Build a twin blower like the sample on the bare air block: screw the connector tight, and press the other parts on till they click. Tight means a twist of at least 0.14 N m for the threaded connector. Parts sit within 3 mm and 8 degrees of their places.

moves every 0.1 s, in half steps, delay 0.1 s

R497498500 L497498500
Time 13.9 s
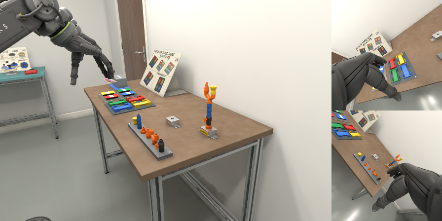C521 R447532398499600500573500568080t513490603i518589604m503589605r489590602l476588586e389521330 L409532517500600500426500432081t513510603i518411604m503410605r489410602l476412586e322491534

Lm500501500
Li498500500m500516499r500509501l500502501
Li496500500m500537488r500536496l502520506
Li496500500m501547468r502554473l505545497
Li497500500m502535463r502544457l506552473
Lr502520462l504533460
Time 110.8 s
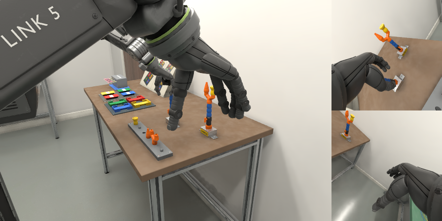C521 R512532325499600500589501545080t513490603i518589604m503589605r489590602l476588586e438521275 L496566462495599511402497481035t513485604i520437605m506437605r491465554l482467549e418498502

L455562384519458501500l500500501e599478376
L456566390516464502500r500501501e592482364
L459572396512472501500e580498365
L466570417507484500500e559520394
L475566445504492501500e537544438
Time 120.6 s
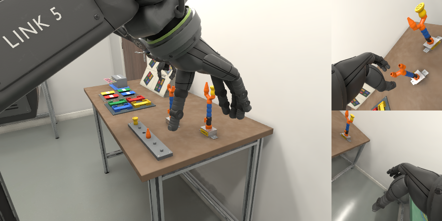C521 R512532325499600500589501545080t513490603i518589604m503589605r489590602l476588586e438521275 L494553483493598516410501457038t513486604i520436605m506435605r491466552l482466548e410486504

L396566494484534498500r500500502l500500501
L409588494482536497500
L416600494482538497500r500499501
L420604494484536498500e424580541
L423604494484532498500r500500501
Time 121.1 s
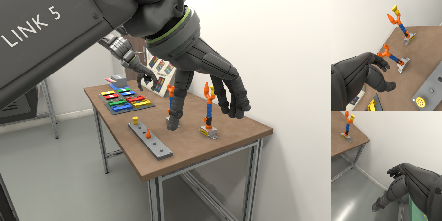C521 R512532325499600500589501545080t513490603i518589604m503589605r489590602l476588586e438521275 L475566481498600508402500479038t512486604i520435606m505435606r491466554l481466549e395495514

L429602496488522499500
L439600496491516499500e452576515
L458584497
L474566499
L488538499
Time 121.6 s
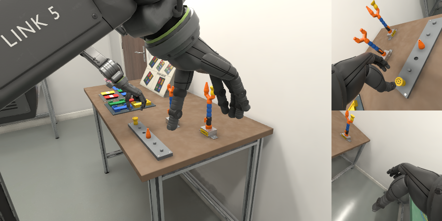C521 R512532325499600500589501545080t513490603i518589604m503589605r489590602l476588586e438522275 L461589480500600500400500496038t512486604i520435606m505435606r491466555l481466549e383513519

L494518498
hold
hold
hold
hold
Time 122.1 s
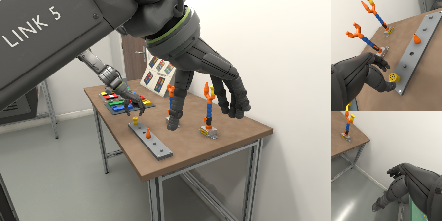C521 R512532325499600500589501545080t513490603i518589604m503589605r489590602l476588586e438522275 L461593480500600500400500496038t512486604i520435606m505435606r491466555l481466549e383514519

L499516502
L499532502
L497542500
L497542500
L497536500
L497528500
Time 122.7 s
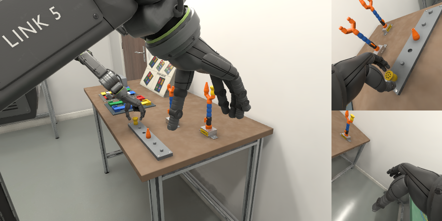C521 R512532325499600500589501545080t513490603i518589604m503589605r489590602l476588586e438522275 L461600480500600500400500496038t512486604i520435606m505435606r491466555l481466549e384519518

L497518500
hold
hold
hold
Lt500498501i500503500m500503500l501501501
Lt500496501i500506500m500506500
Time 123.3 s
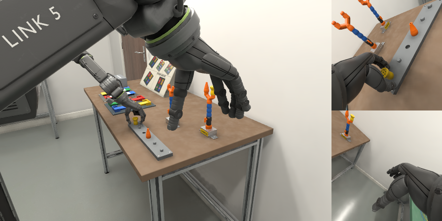C521 R512532325499600500589501545080t513490603i518589604m503589605r489590602l476588586e438522275 L460603480500600500400500496038t512486604i520435606m505435606r491466555l481466549e385521518

Lt500495500
Lt500495500i500506500m500506500
Lt500495500i500506500m500506500
Lt500496500i500506500m500506500
Lt500495500i500506500m500506500
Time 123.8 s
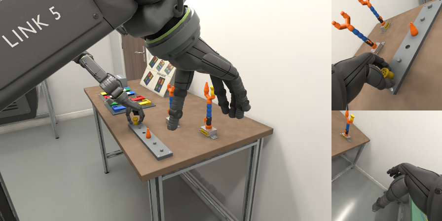C521 R512532325499600500589501545080t513490603i518589604m503589605r489590602l476588586e438522275 L461603480500600500400500496022t513480605i520445606m505444606r491466555l482467550e385521518

Lt500495500i500506500m500506500
Lt500495500i500506500m500506500
Lt500496499i500503499m500502499
Lt501489497i499505498m500505497r500500499l500500499
Lt502482494i498508496m500507495r500500497l500500498
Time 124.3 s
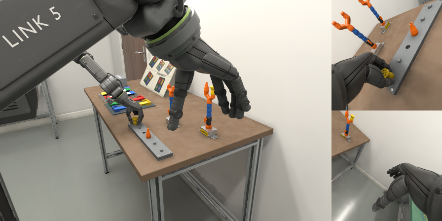C521 R512532325499600500589501545080t513490603i518589604m503589605r489590602l476588586e438522275 L461603480500600500400500496015t513477605i521449606m505449606r491466555l482467550e385520518

Lt502481493i498509496m500508495l501500498
Lt502481493i498510496m500510496l501500498
Lt501482494r500500498l501499498
Lr500500498
L498496499m499510496r500500498l500500498
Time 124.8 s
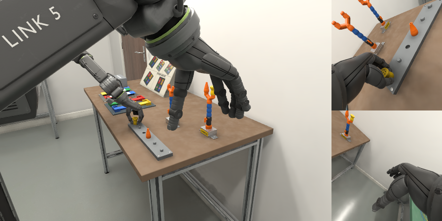C521 R512532325499600500589501545080t513490603i518589604m503589605r489590602l476588586e438522275 L460603480500600500400500496013t513475604i520450605m506449605r492467552l483466547e385521518

L498484499
L497468500r500500498l500500498
L497444500e489464505
L497420500
L497398500t502482494i498510497r500499498l500499499
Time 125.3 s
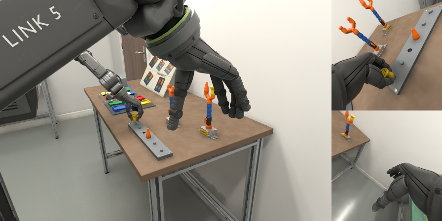C521 R512532325499600500589501545080t513490603i518589604m503589605r489590602l476588586e438521275 L461597480500600500400500496013t513475604i520450605m506449605r492467549l482466544e384518518

L500384500
L513380499
L531382498e509438494
L558396498e537440490
L582412499e566444481
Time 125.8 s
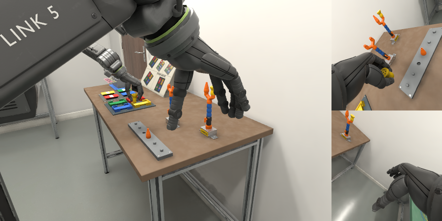C521 R512532325499600500589501545080t513490603i518589604m503589605r489590602l476588586e438521275 L465570480500600500400500496013t513475604i520450606m506450605r492466548l482465543e382503518

L600426498
L608436497
L611442496
L613444497
L610450498e589478455
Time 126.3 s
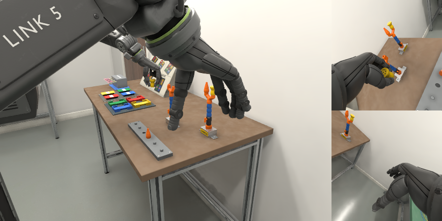C521 R512532325499600500589501545080t513490603i518589604m503589605r489590602l476588586e438521275 L489556479499600499400499496013t513475604i520450606m506450605r492466548l482465543e400495512

L604458499
L583480498
L557504499
L529514501
hold
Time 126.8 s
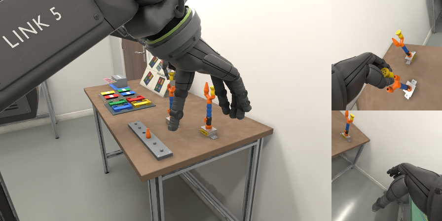C521 R513532325499600500589501545080t513490603i518589604m503589605r489590602l476588586e438521275 L505552479499600499400499496013t513475604i520450606m506450605r492466548l482465543e412494506

hold
hold
hold
hold
L498508503500504500500
L498516506500508500500
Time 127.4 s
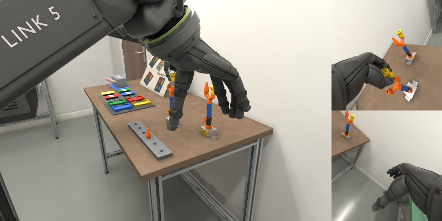C521 R512532325499600500589501545080t513490603i518589604m503589605r489590602l476588586e438521275 L506553479500600500400500496013t513475604i520450606m506450605r492466548l482465543e413495505

L498524506500512500500
L499526504500512500500
L499522502
L497518500
L497514500
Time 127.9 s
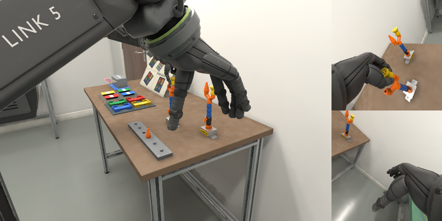C521 R512532325499600500589501545080t513490603i518589604m503589605r489590602l476588586e438521275 L506558480499600500400499503013t513475604i520450606m506450605r492466548l482465543e414498505

L497514500
L496514502
L496514502t500482494r500499499l500499499
L496514502
L497514500
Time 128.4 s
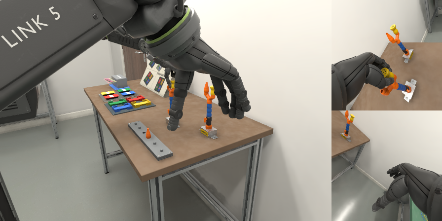C521 R512532325499600500589501545080t513490603i518589604m503589605r489590602l476588586e438521275 L506561480500600500400500503012t513475604i520450606m505450605r492466547l482465543e414500506

L496514502
hold
L498506503
L498500503
L498496503
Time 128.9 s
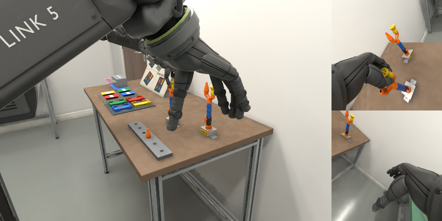C521 R512532325499600500589500545080t513490603i518589604m503589605r489590602l476588586e438521275 L506562479500600500400500503012t513475604i520450605m505450605r492465547l482464543e414500506

L496492502e498490499
L496492502
hold
hold
Lt500486496i498507498m499507497r500499500
L497498500t500495499i499502499m500502499
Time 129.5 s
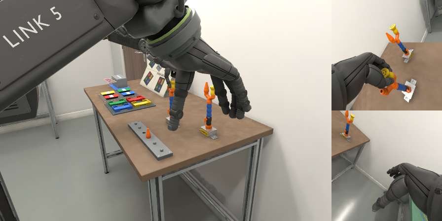C521 R512532325499600500589501545080t513490603i518589604m503589605r489590602l476588586e438521275 L506561480500600500400500503014t513476605i520450606m505450606r492464547l482464543e414499505

L497496500t500501500i500499500m500499500r500501500
L497492500t500501500i500499500r500501500
L496474502t500501500i500498500m500498500
L496454502t500502500i500498500m500498500
L496436499t500505500i500493500m500493500r500500501l500501501
L490430493t500510499i500488499m500488499r500501503l501503502
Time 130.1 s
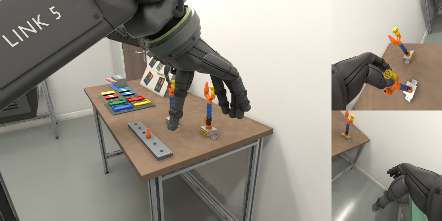C521 R512532325499600500589501545080t513490603i518589604m503589605r489590602l476588586e438521275 L506556480500600500400500503021t513480605i521446606m505446606r492465547l482464543e413498506

L471438469t499509499i499489499m500489499r499499504l501503503e483462500
L448458443t499504500i500494500m500493500r500501505l500501504e476460503
L432490424500498500500i500498500m500498500l500500503
L423520418500496500500t500498500r500500502l500500503
L429554424500494500500r500500502
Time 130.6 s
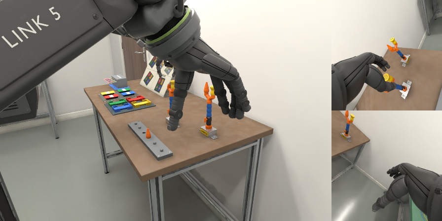C521 R512532325499600500589501545080t513490603i518589604m503589605r489590602l476588586e438522275 L498547470500600500400500502040t512487605i520435605m505435605r492466553l482467547e409490506

L437580433499494502500
L446598442499494502500r500500502l500500502
L451606445499494502500e527544497
L451608445
L451606448498496499500
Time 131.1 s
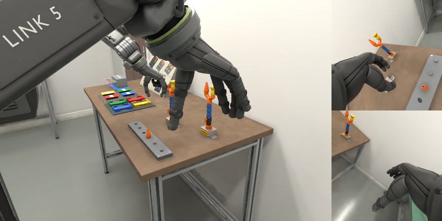C521 R513532325499600500589501545080t513490603i518589604m503589605r489590602l476588586e438521275 L485568455500600500400500497038t513486604i520435605m505435605r492466555l482467550e413498506

L455604453498496499500
L462602460e529572487
L473588473
L483568483
L490540493
